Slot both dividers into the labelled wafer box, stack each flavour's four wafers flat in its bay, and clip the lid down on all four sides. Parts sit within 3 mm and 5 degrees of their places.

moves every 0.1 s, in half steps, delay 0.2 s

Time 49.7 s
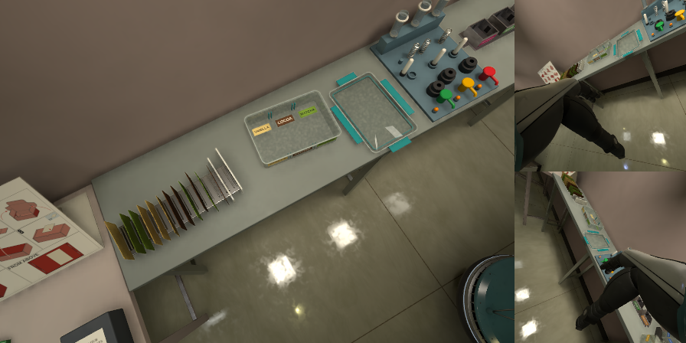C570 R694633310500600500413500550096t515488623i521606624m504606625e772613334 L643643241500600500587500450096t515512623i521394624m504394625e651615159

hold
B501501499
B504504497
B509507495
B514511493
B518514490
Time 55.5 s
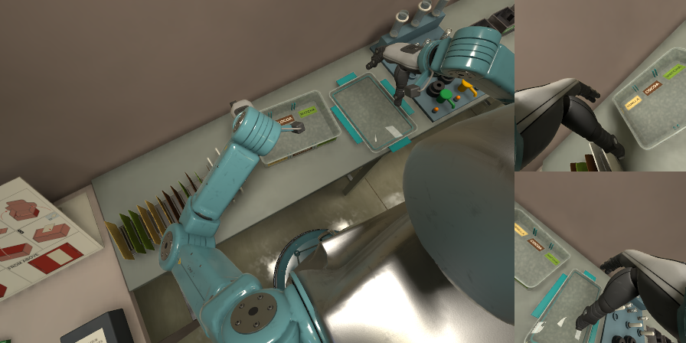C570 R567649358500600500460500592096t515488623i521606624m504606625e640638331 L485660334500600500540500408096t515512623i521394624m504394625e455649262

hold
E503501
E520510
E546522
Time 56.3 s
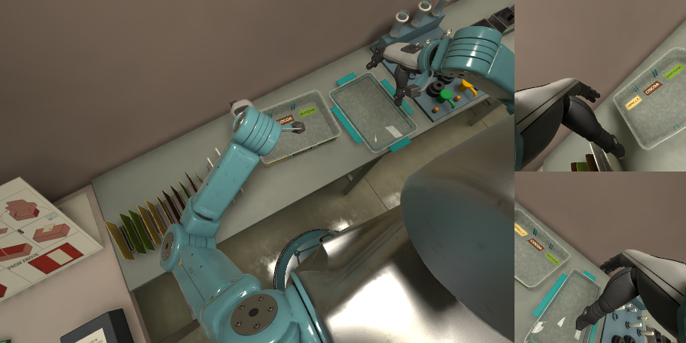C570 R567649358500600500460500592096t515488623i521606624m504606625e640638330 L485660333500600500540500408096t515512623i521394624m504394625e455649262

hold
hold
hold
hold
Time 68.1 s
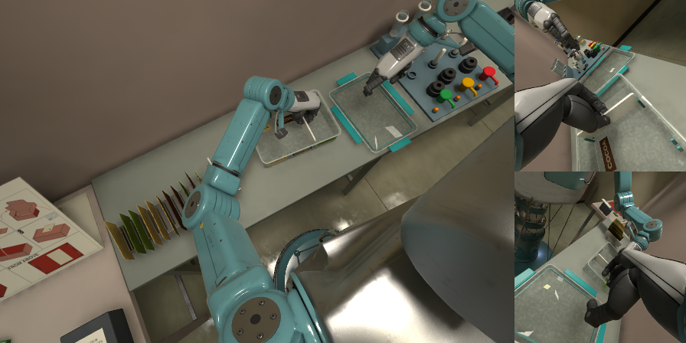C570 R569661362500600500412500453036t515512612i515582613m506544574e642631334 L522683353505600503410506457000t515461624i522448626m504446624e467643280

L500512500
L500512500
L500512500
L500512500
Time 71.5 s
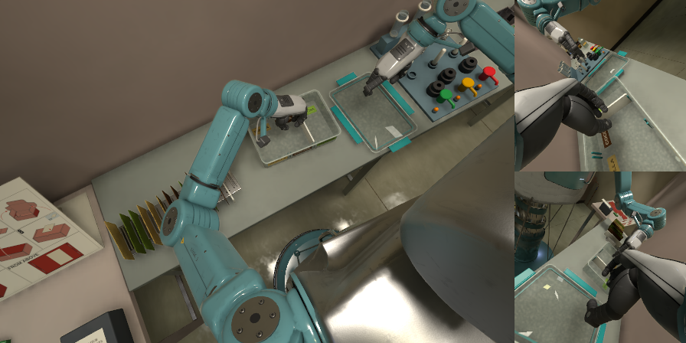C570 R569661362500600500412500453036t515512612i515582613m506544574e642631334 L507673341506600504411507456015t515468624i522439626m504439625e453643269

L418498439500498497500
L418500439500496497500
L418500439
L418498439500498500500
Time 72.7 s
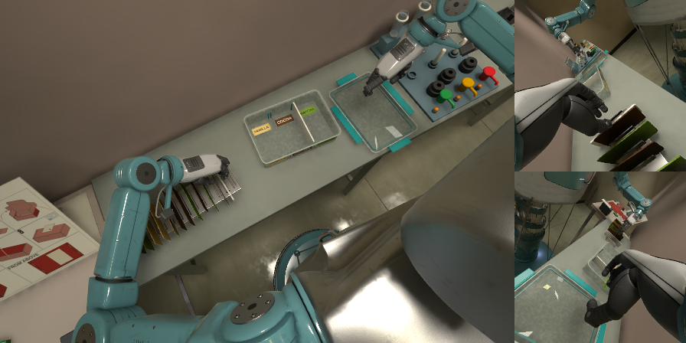C570 R569661362500600500412500453036t515512612i515582613m506544574e642631334 L462674307510599506414512451015t515468624i522439626m504439625e431631225

L500502500
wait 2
L500508500
L503518500500498500500
L503524500
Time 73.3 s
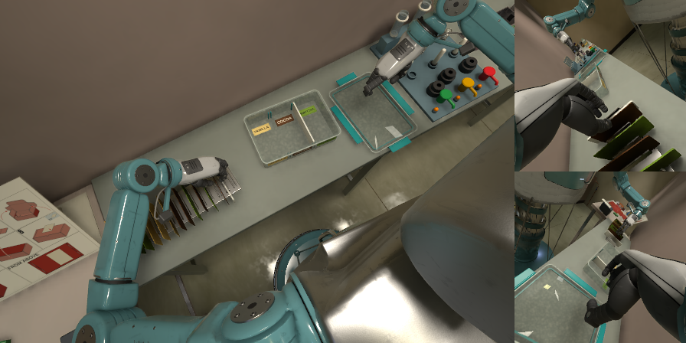C570 R569661362500600500412500453036t515512612i515582613m506544574e642631334 L462675307510599506414512451015t515468624i522439626m504439625e431631225

L503524500
L503520500496500505500
L502512501494500511500
L499504502494500511500
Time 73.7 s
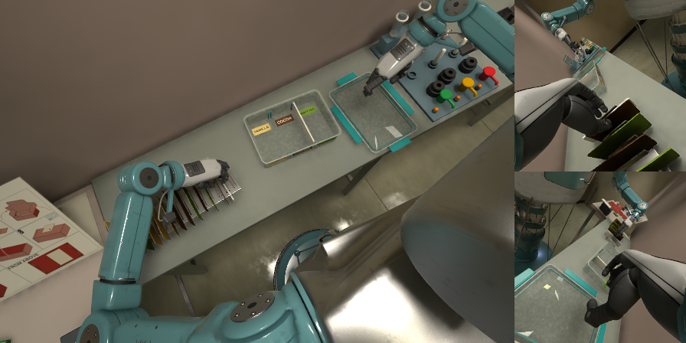C570 R569661362500600500412500453036t515512612i515582613m506544574e642631334 L462680307510599505414511450015t515468624i522439626m504439625e432633225

hold
hold
Lt500499500i500502500m500501500
Lt500495500i500506500m500505500
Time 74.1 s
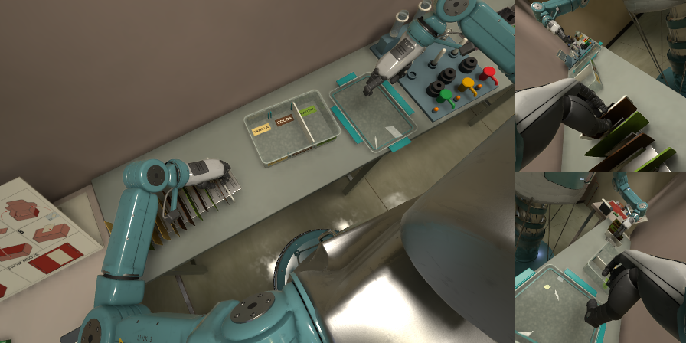C570 R569661362500600500412500453036t515512612i515582613m506544574e642631334 L462681307504600502414505450015t515468624i522439626m504439625e432633226

hold
Lt500495500i499507500m500506500
Lt500495500i499506500m500506500
Lt500496500i500505499m500506500
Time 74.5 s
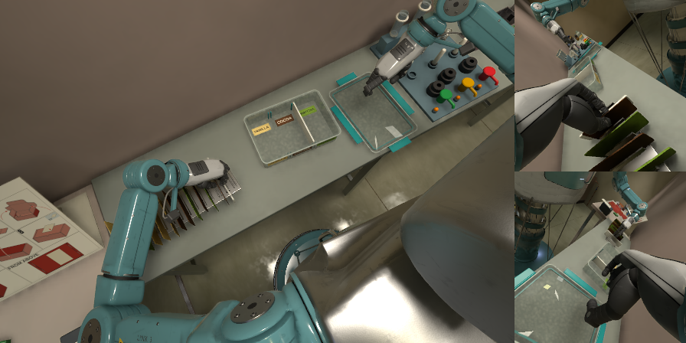C570 R569661362500600500412500453036t515512612i515582613m506544574e642631334 L462681307504600502414505450005t515464624i521445626m504444626e432633226

Lt500495500
Lt501496499i500505499m500501499
Lt501495498
Lt501496498
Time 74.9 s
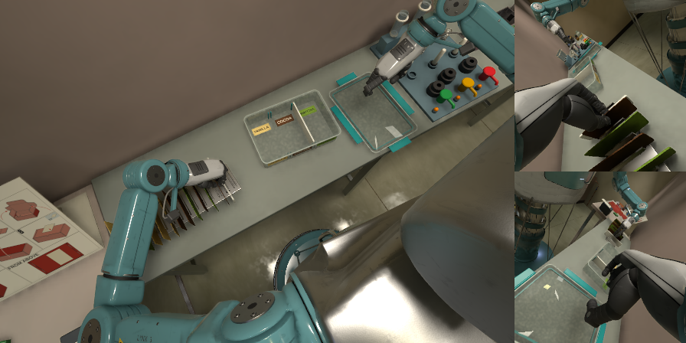C570 R569661362500600500412500453036t515512612i515582613m506544574e642631334 L462681307504600502414505450000t515462625i522448626m504447626e432633226

hold
L500490500
L500476500
L500456500
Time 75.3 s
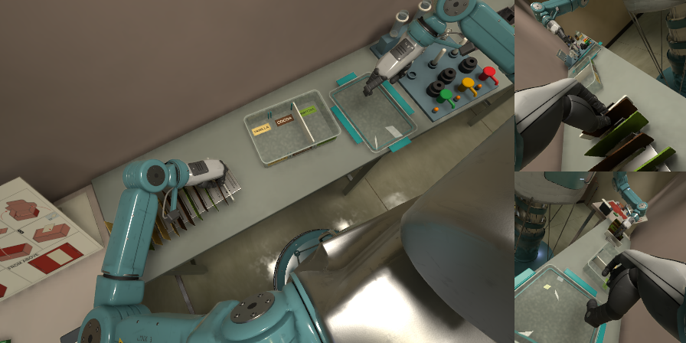C570 R569661362500600500412500453036t515512612i515582613m506544574e642631334 L462680307504600502414505450000t515462625i521449626m504447625e432633226

L500440500
L508434499502500497500
L518438496505500494500
L542460492508500483500
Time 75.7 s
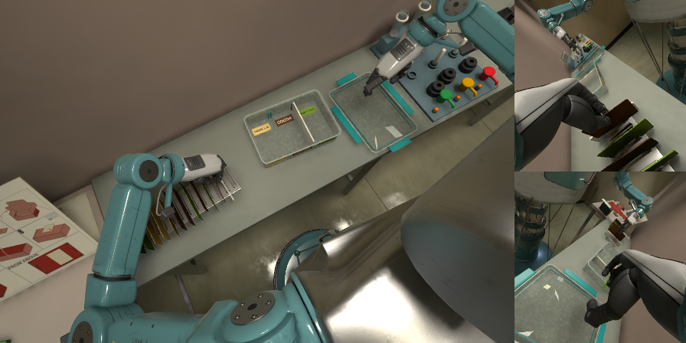C570 R569661362500600500412500453036t515512612i515582613m506544574e642631334 L462669307505600503414506450000t515462624i521449626m504447625e429629226

L569486490514502473500
L584502487517502468500
L587506486519502466500
L588506487520502465500
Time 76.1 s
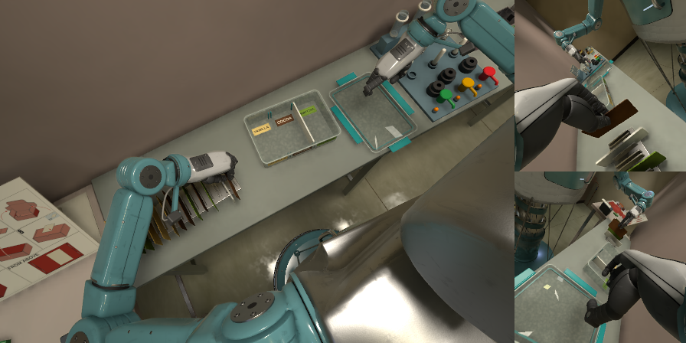C570 R569661362500600500412500453036t515512612i515582613m506544574e642631334 L476664305521597512416524452000t515462624i521449626m504447625e431631222

L588506487520502465500e532538472
L587506486519502466500
L587508486519502466500
L569524490515502474500
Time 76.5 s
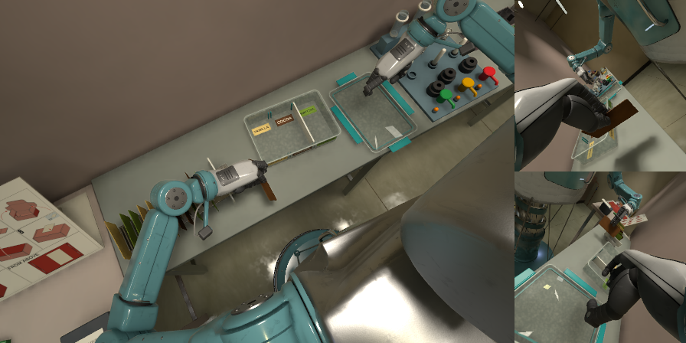C570 R569661362500600500412500453036t515512612i515582613m506544574e642631334 L496664303545586524425551458000t515462624i521449626m504447625e437639215

L545544494511502483500
L522558497
L508564499
L501556498500500500500
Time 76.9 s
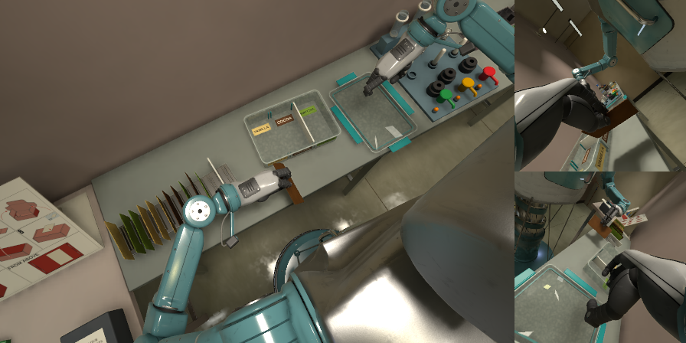C570 R569661362500600500412500453036t515512612i515582613m506544574e642631334 L507672302557577530432564464000t515462624i521449626m504447625e448648212

L498542499
L498524499
hold
hold
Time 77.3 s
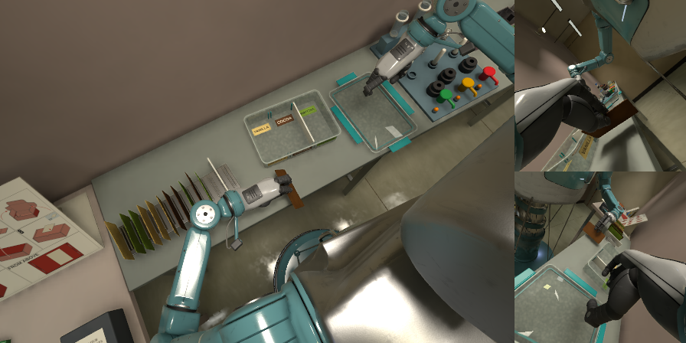C570 R569661362500600500412500453036t515512612i515582613m506544574e642631334 L507681301557576531433565464000t515462624i521449626m504447625e451652212

hold
L500506503497498498500
L500510503492496497500
L502512501491494495500
L502512501492494497500
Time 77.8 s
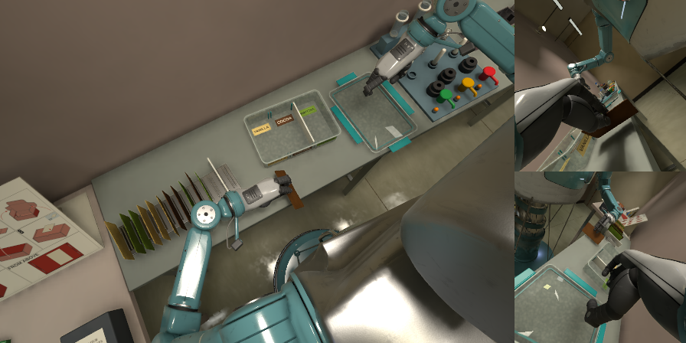C570 R569661362500600500412500453036t515512612i515582613m506544574e642631334 L507683302557576529434564462000t515462624i521449626m504447625e452652212

L502508501495496496500
hold
hold
L498500499t501496499i500502499
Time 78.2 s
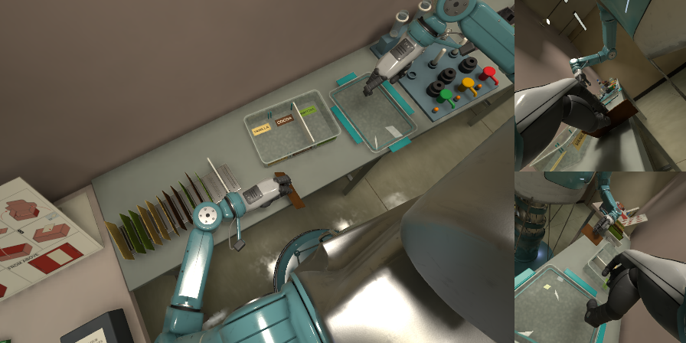C570 R569661362500600500412500453036t515512612i515582613m506544574e642631334 L507684302558576528437564457000t515462624i521449626m504447625e453652212

Lt500499500i500501500m500501500
Lt500501500i500499500m500499500
Lt500501500i500499500m500498500
Lt500502500i500498500m500497500
Lt500503500i500497500m500497500
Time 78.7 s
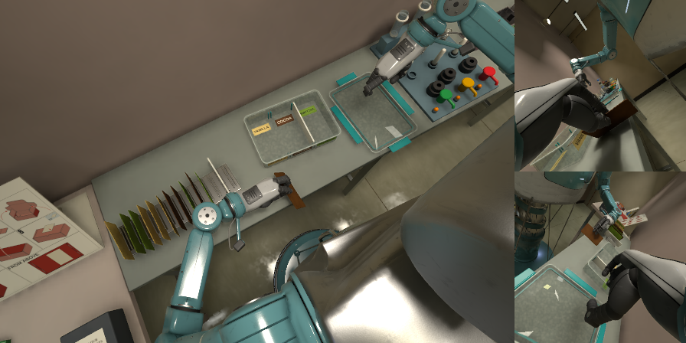C570 R569661362500600500412500453036t515512612i515582613m506544574e642631334 L507684302558576528437564457002t515463625i522448626m504446626e453652212

Lt500506500i500493500m500494500
L496502499t500504500i500491500m500494500
L491502495t500501500i500493500
L486496492
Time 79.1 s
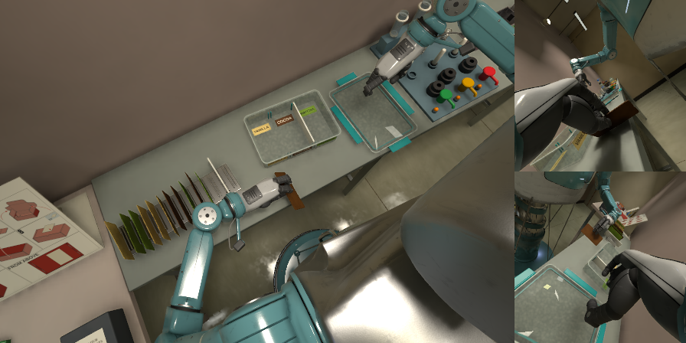C570 R569661362500600500412500453036t515512612i515582613m506544574e642631334 L507684302558576528437564457010t515468625i522443626m504441625e453652211

L482486491i500499500
L480474490
L479460488
L469452491499500504500
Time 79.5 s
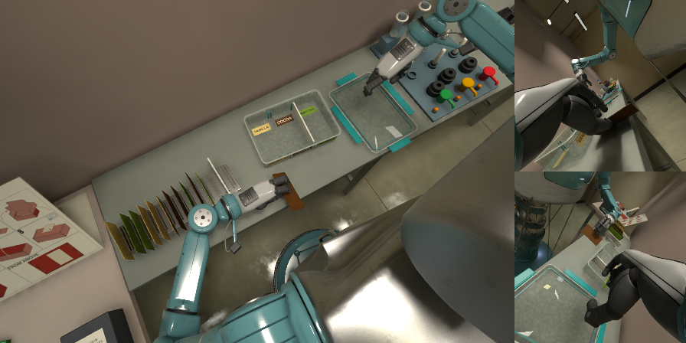C570 R569661362500600500412500453036t515512612i515582613m506544574e642631334 L504682300558576528437564457015t515468625i522438626m504438626e451650209

L456452498493502512500e450454502
L445464508490502520500e444450517
L442482519488500526500
L445496525487500530500
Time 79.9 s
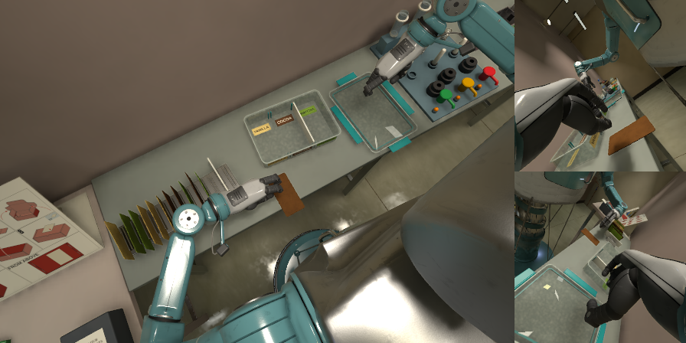C570 R569661362500600500412500453036t515512612i515582613m506544574e642631334 L496673299553581525432559456015t515468625i522438626m504438626e441641210

L444502527485500532500
L444502527484500531500
L444502527484500531500
L445504528487500530500
